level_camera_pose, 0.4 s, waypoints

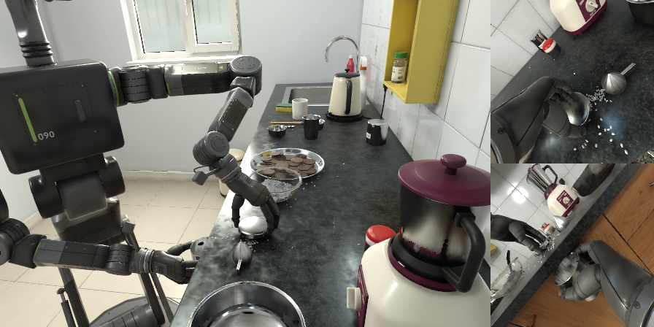R -138 556 655, 84 9 54, 54 0 -84, 68, tips 15 6 124, 21 88 125, 4 89 125, -12 89 121, -28 89 109. L -8 479 651, 0 100 -2, -94 1 35, 72, tips 14 -2 124, 22 -89 125, 4 -89 125, -13 -82 121, -28 -84 109. Camera 1410, -3 42 91, 100 6 0
R465639414584509554554500416068t500500500i500500500m500500500r500500500l500500500 L498620413500600498406501535072t500500500i500500500m500500500r500500500l500500500

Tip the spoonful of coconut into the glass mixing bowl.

R465639414584509554554500416054t501523498i501488500m500494500r500497500 L493621411502600499406502535057t502469498i499518499m500509499r500503499
